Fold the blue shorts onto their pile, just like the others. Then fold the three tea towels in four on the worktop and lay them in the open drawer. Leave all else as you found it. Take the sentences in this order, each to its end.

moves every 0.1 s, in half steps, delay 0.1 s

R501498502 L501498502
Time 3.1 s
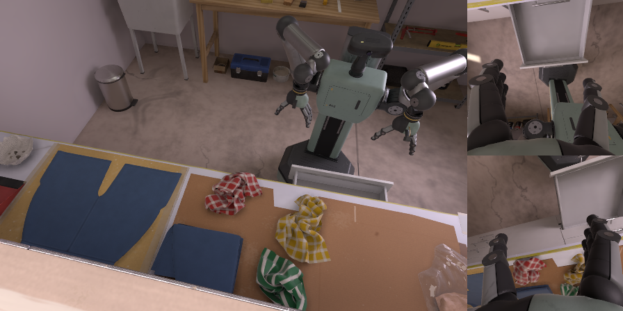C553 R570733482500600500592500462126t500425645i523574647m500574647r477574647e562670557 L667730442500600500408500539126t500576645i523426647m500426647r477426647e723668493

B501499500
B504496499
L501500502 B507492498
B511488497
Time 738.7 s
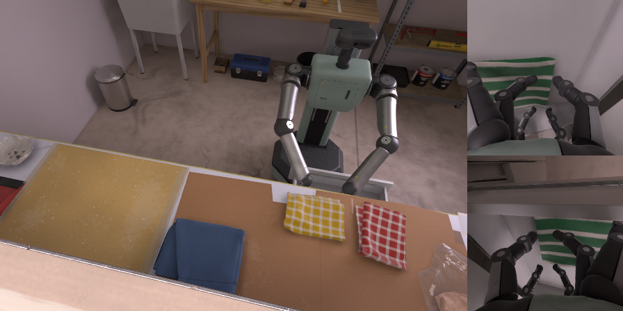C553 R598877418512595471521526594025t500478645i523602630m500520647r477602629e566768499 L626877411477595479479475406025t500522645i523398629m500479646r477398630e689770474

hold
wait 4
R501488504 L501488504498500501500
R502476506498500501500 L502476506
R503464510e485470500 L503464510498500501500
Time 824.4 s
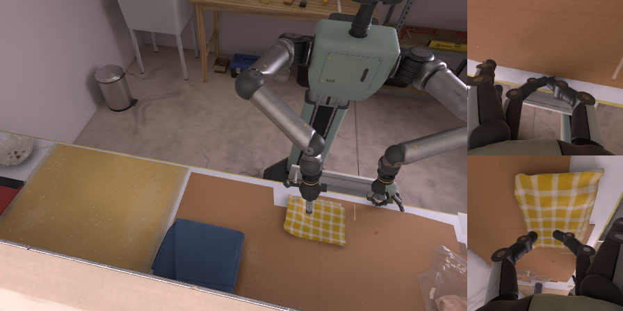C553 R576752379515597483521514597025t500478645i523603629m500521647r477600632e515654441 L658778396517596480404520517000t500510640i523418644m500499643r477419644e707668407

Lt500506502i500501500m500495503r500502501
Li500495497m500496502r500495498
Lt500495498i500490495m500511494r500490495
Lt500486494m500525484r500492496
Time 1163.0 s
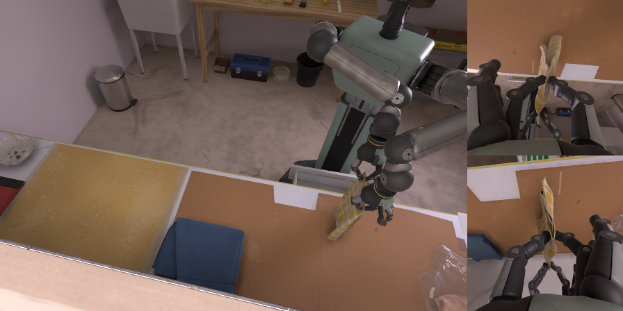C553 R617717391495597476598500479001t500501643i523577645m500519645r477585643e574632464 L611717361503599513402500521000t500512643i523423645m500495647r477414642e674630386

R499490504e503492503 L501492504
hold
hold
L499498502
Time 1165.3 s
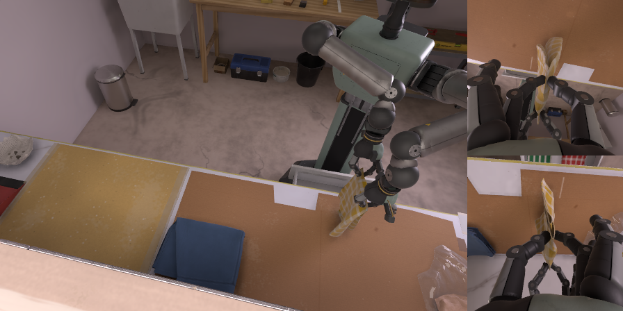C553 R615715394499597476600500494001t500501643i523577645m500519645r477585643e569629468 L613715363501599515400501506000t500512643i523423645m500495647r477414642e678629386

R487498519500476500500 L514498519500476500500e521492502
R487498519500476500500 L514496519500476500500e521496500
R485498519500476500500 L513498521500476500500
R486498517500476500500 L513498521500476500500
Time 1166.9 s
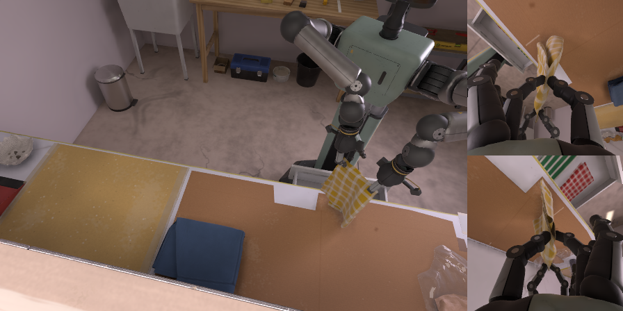C553 R604715404515597482577500563000t500501643i523577645m500519646r477585643e553626479 L623715380489599513423500437000t500512643i523423645m500495647r477414642e704634384

R490498509499482498500 L508498521500482500500
R492498507500486500500 L505498517500486500500
R495498506501488502500 L504498513500488500500
R497498505500492500500 L505498511500492500500
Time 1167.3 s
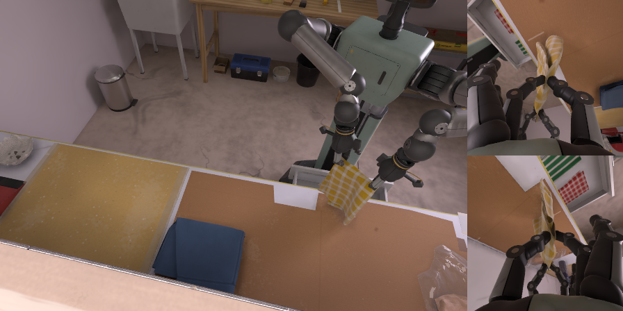C553 R601715405518597484567500574000t500501643i523577645m500519646r477585643e551625481 L624715384487598511433500426000t500512643i523423645m500495647r477414642e708636384

hold
hold
hold
hold
hold
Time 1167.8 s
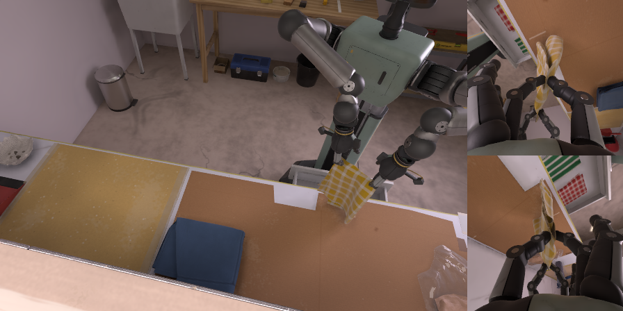C553 R601715405519597485565499576000t500501643i523577645m500519646r477585643e551626481 L625715385486598511435500424000t500512643i523423645m500495647r477414642e708636384

L501498502
hold
R497498503
R496502501 L498502499
R493508496 L494508495
R490514493 L491514490
R486518489 L488518487
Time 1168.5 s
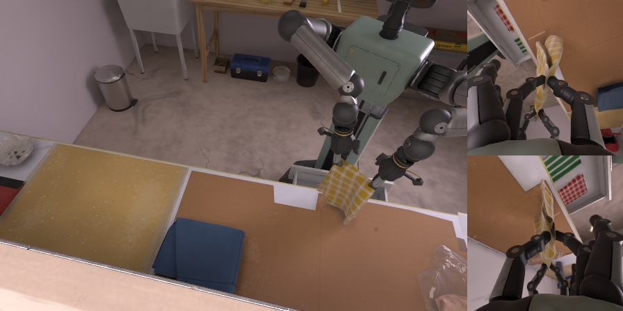C553 R601716404519597485565499576000t500501643i523577645m500519646r477585643e551626480 L624716384486598511435500424000t500512643i523423645m500495647r477414642e708636384

R483522484 L485522484
R480526481 L482526480500500500500
R477532480499500502500 L481532477e469506493
R474536476 L478536473498500501500
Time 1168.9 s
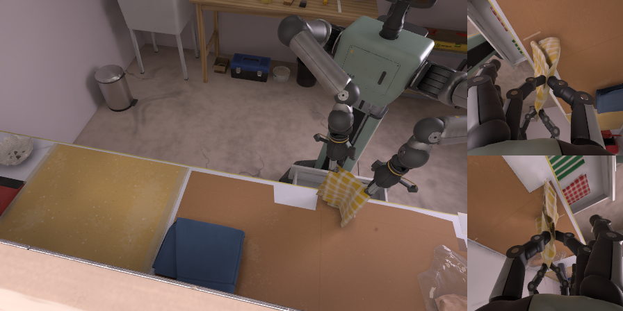C553 R597722400519597485565499576000t500501643i523577645m500519646r477585643e551631477 L620722380486598512435500424000t500512643i523423645m500495647r477414642e702638382

R474536474497500503500 L478538473496500501500
R474538476 L478538473497500503500
R474538476497500503500 L476538474495500504500
R474538476495502504500 L477538471
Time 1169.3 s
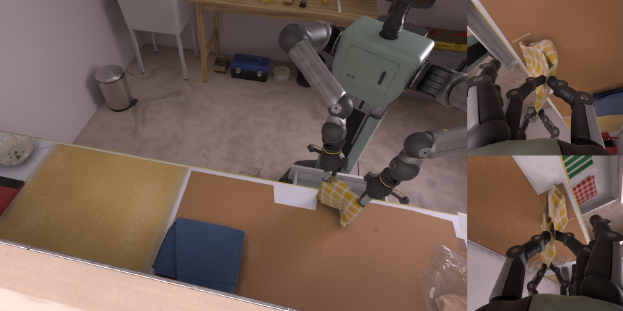C553 R592729394518597484564501576000t500501643i523577645m500519646r477585643e552635474 L616729374485598511435499424000t500512643i523423645m500495647r477414642e698640381

R474536474495502504500e508524483 L477536471497502503500
R474536474495500504500e511526480 L477536471495502504500
R474536474495500504500e511528480 L478536473495500504500
R474536474495500504500 L478536473495500504500
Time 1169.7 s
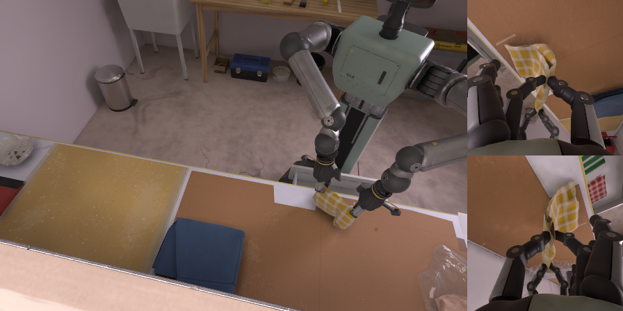C553 R586739387515597480564506576000t500501643i523577645m500519646r477585643e554641470 L609738367483598508435495424000t500512643i523423645m500495647r477414642e691645379

R472534475495500504500 L477536471495500504500
R472536475495502504500 L475536470495500504500
R472536475495502506500 L475536470493500504500
R472536475495500506500 L475536470
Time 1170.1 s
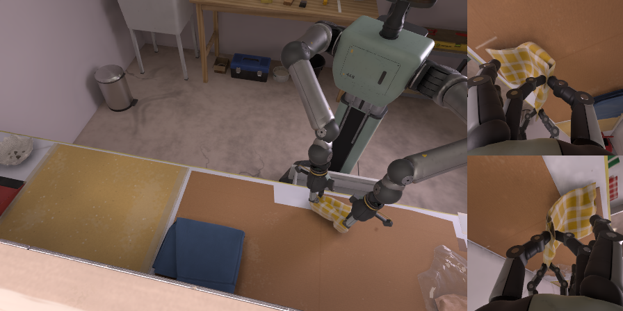C553 R581746381513597477564509576000t500501643i523577645m500519646r477585643e555646467 L604746361481598505435492424000t500512643i523423645m500495647r477414642e686648378

R473534472495500504500 L476536469495500504500
R471536473495500504500 L476534469493500504500
R471534473495500506500e514552483 L477534471493500504500
R474534474493502506500e513558486 L477536471493502504500
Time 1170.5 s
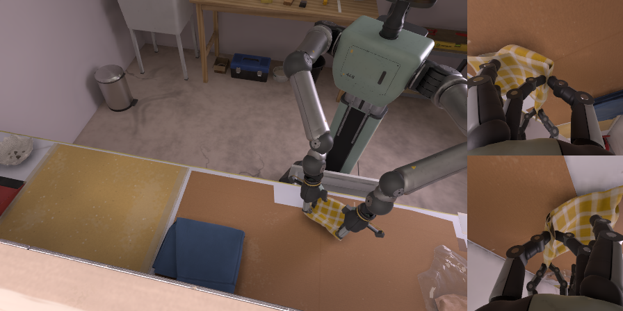C553 R575755374510596474564514576000t500501643i523577645m500519646r477585643e559656463 L598754354478597501436486424000t500512643i523423645m500495647r477414642e679654377

R472534475493502506500e516556485 L476536469493502504500e463522502
R472532475495500506500e523550481 L476532469493500504500
R474528476495500504500e527550484 L478528473493500504500
R477528480495502504500e527552486 L483530476495500504500
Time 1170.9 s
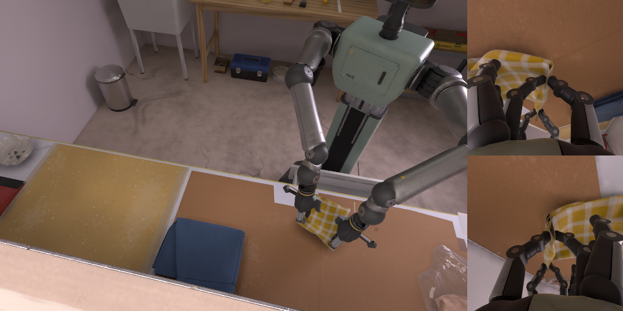C553 R570761368507595471563518575000t500501643i523577645m500519646r477585643e561664461 L593761348475597498436482425000t500512643i523423645m500495647r477414642e674658378

R480522483 L485522477
R484518488497500503500 L487518483496500501500
R487512491497500503500 L490512488496500501500
R488506495 L493508492
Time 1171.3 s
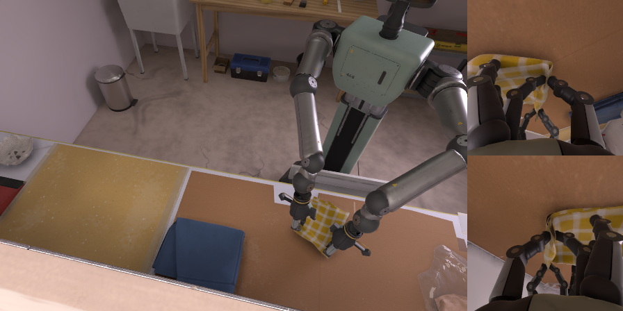C553 R565767362505595469563521575000t500501643i523577645m500519646r477585643e567673458 L589767343473596496437479425000t500512643i523423645m500495647r477414642e668663378

R494502502
L502500499498502501500
hold
L502498499498500501500
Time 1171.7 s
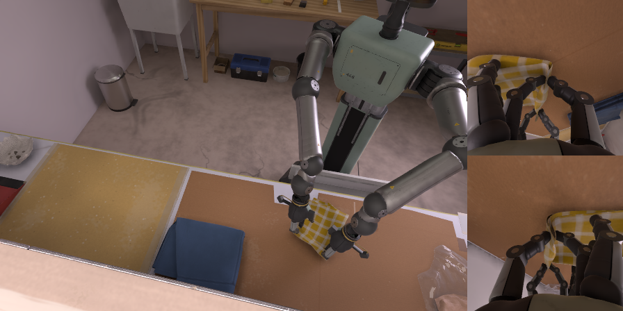C553 R565768361505595468563522575000t500501643i523577645m500519646r477585643e568674458 L588768342473596495437478426000t500512643i523423645m500495647r477414642e668663378

hold
hold
R498494507 L503494503
R501488510 L506488505
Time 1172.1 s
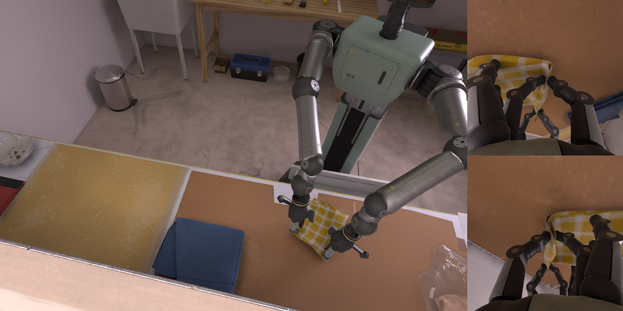C553 R565768362505595468563522575000t500501643i523577645m500519646r477585642e568674458 L588768342472596495437478426000t500512643i523423645m500495647r477414642e668663378

R501482512 L506482507499500498500
R504478513502502499500 L509480508501500498500
R506476513 L509478508
R506472513501500498500 L511474509501502498500
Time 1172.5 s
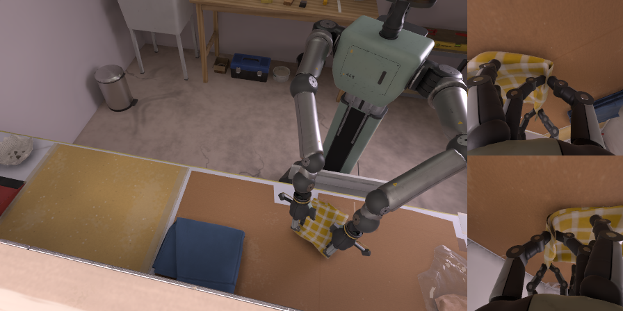C553 R566765363505595469563521575000t500501643i523577645m500519646r477585642e566671458 L589765343473596496437479425000t500512643i523423645m500495647r477414642e669661378

R507470517503500497500 L512470511
R508468519 L512466513501500498500
R510464520501502498500 L515464516503500497500
R511460522503502497500 L516462518
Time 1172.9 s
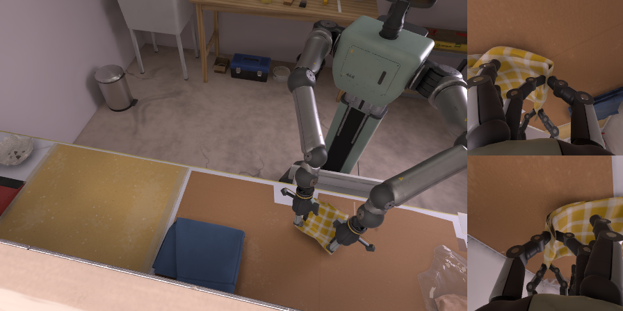C553 R568757366507595470564519575000t500501643i523577645m500519646r477585642e562664460 L591757346474597498436481425000t500512643i523423645m500495647r477414642e673656378

R514456525 L516458520501500498500
R516454527503500497500 L519454523503500497500
R517454528503500497500 L520452525
R515454531503500497500 L520452525503502497500
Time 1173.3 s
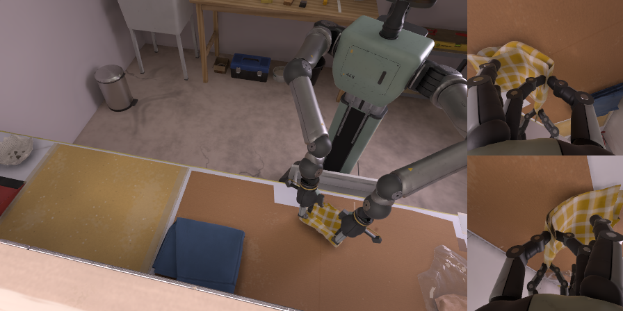C553 R571750370508596472564516575000t500501643i523577645m500519646r477585642e559659462 L595749350476597499436483425000t500512643i523423645m500495647r477414642e677652378

R517452530503500497500 L521454527503502495500
R515454531 L519454528503500495500
R516452533503500497500 L519452530503500497500
R518454534505500496500 L522454531505500496500
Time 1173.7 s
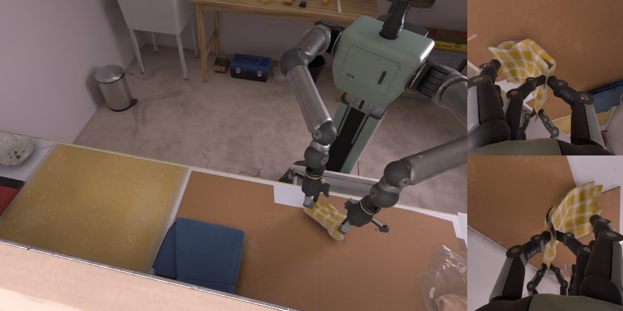C553 R575740375510596474564514576000t500501643i523577645m500519646r477585642e554651466 L598740356478597501436487424000t500512643i523423645m500495647r477414642e682647379

R518454534505502496500 L522454531
R518454532505502496500 L521454529503502497500e515474508
R516454535 L520456532505502496500e513474509
R515456537503500497500 L518458534505500496500
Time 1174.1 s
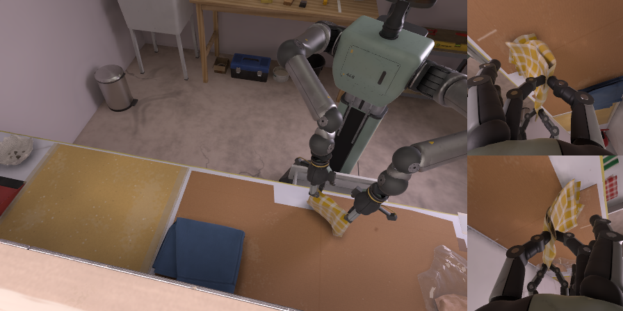C553 R580729383512597477565510576000t500501643i523577645m500519646r477585642e551644471 L603729363480598505435491424000t500512643i523423645m500495647r477414642e688640380

R514460540505500496500 L517460537505500496500
R512460540505500496500 L516460539
R513462544505500496500 L514460542506500498500
R514460546505500496500 L515460544506502498500
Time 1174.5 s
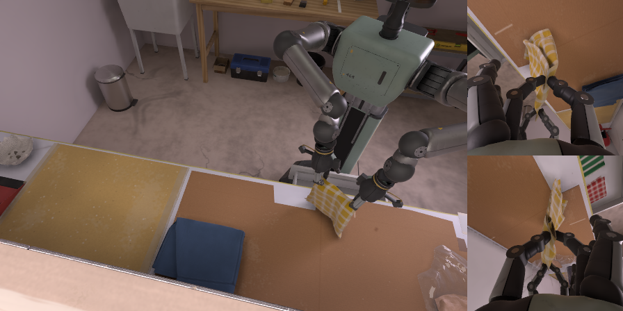C553 R583722390515597480565506576000t500501643i523577645m500519646r477585642e548640474 L606722370481598507436493424000t500512643i523423645m500495647r477414642e692637381

R512462549505500496500 L514462546505502496500
R510464549505500496500 L514466548505500496500
R511472551503500497500e483482526 L512472549505500496500
R511480551503500497500e481486527 L513478550505502496500
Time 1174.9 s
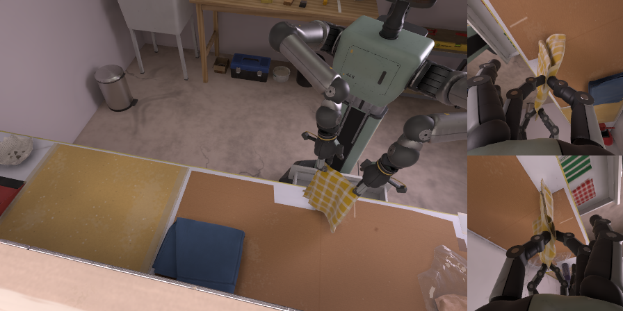C553 R585714399517597483565502576000t500501643i523577645m500519646r477585642e545635480 L609715379483598511436497424000t500512643i523423645m500495647r477414642e695634383

R509486554505500494500e480494525 L511486551505502496500
R508490554507500494500 L509490552505500496500
R506494557505500496500 L508494554505500496500
R504496557505502496500 L506494557505500496500e495492504
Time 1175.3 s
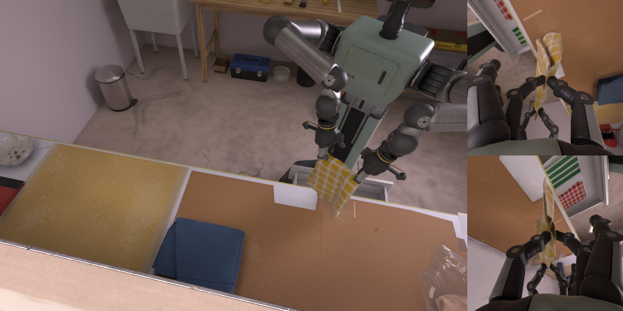C553 R588712412520597486565498576000t500501643i523577645m500519646r477586642e538633488 L611712392485598515435502424000t500512643i523423645m500495647r477414642e697633384

R503496560505500494500 L505496559507500496500
R503496562505500494500 L503494560507502496500
R501496560505500496500 L503496560505502496500
R503496560505500496500 L503498560505500496500
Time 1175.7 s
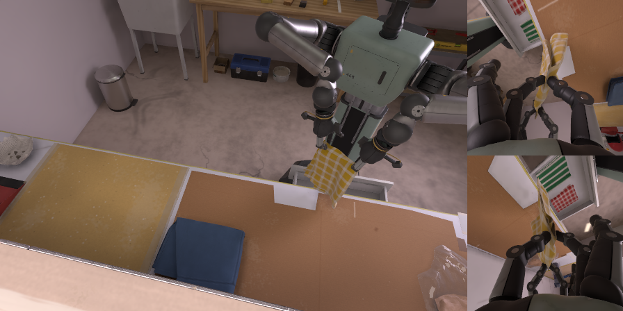C553 R588712423523597489565494576000t500501643i523577645m500519646r477586642e534634494 L612711402487597519435507424000t500512643i523423645m500495647r477414642e696632384

R505498559507500496500 L505498559505500496500
R505498559507500496500 L504498557505502496500
R504498557505500496500 L506498557507502496500
R504500557505500494500 L507500558507500496500
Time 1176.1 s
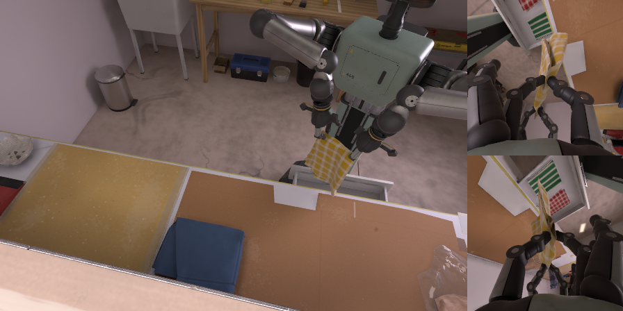C553 R589711435525596492565489575000t500501643i523577645m500519646r477586642e529635501 L613711414490597523436511424000t500512643i523423645m500495647r477414642e694632384

R506500557505500494500e483504534 L507500558505500496500e485496500
R506498557505498496500 L506500557505502496500e484492503
R506498557505498496500 L506500555505502496500
R505500553505500496500 L508500554507500496500
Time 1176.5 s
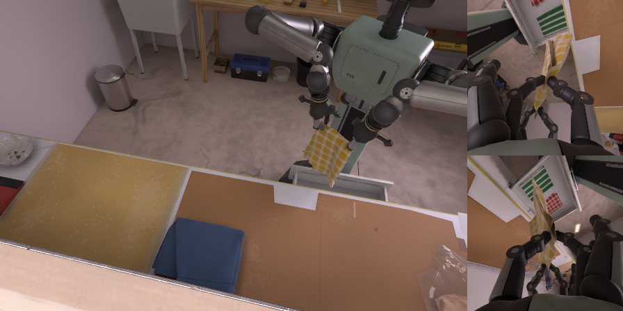C553 R590711447528596496564484575000t500501643i523577645m500519646r477586642e525636508 L614711426492596526436516425000t500512643i523423645m500495647r477414642e692631384

R506502548505500496500 L506500550
R505502546505500496500 L507500546505502496500
R506500542505500496500 L506502542505502496500
R505500538503500497500 L506502540506500498500
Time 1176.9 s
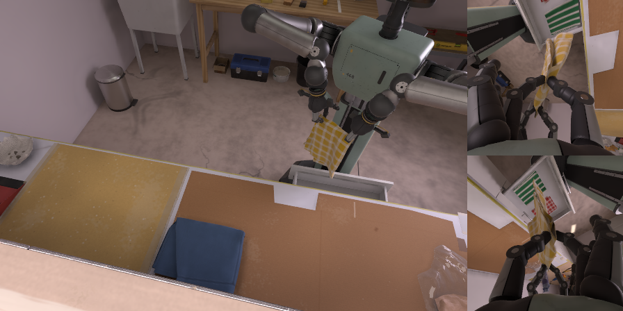C553 R591712458531595499564480574000t500501643i523577645m500519646r477586642e521638516 L615712438495595530437521425000t500512643i523423645m500495647r477414642e687632384

R506500534503500497500 L506500536504500499500
R505500530503498497500 L507500531
R503500526 L505500526503500497500
R504500522501500498500 L504500522
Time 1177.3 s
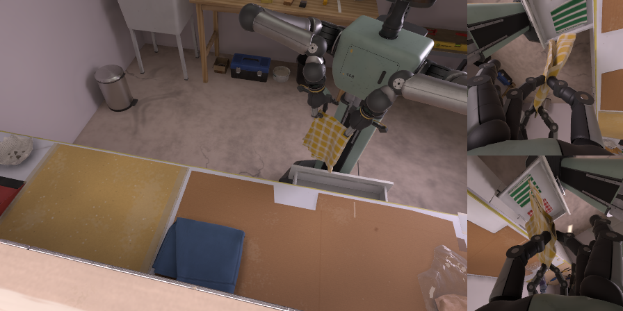C553 R592712464533594501563477574000t500501643i523577645m500519646r477586642e520639520 L616712444496595532437522426000t500512643i523423645m500495647r477414642e685632384

R503500518 L503500518
R502500514502500499500 L502500514502502499500
R503498510 L503500510
hold
